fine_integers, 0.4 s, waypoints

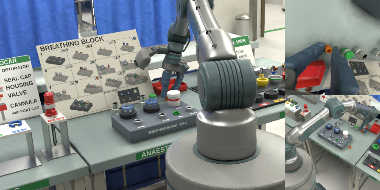R 715 -114 25, -3 29 -96, -10 95 30, 25. Base. Camera -941 559 673, 89 -31 -34, -35 -93 -6
71486,-11378,2485,1665,-30857,-4663,2543,0,0,0

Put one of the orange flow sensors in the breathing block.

71476,-11391,2501,1666,-30871,-4652,1543,-8,-4,-3
